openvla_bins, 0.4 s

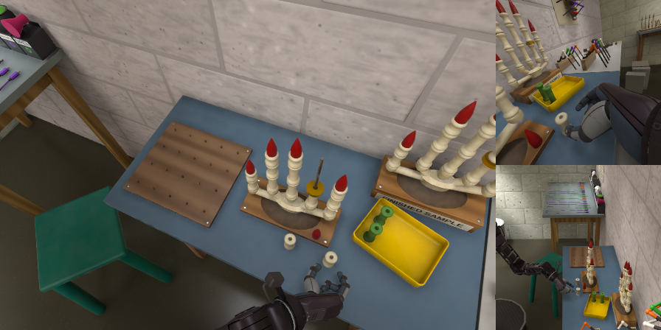R 160 213 595, 34 -38 86, 93 27 -25, 18, tips 13 18 104, 13 61 105, 5 37 62, -8 34 55, -18 33 50. Base. Camera 672, -8 -51 -86

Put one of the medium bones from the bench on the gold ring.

134 121 147 128 128 128 53 128 129 128 128 126 128 128 128 128 128 128 128 128 129 128 128 128 128
